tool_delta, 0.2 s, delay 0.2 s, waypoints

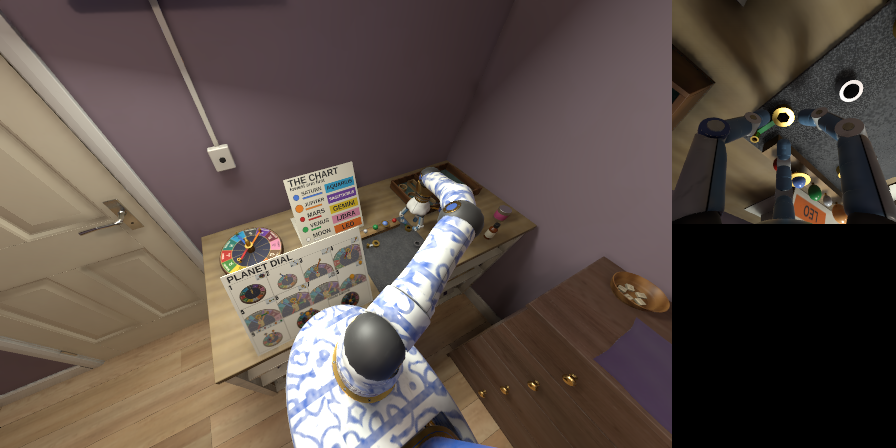R 338 754 654, -1 100 0, -71 0 -70, 38, tips 0 -27 146, 23 13 146, -23 13 146. Base. Camera 810, 0 76 65, 100 0 0

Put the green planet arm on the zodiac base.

R499500506500500499501t500500500i500500500m500500500 B500500500
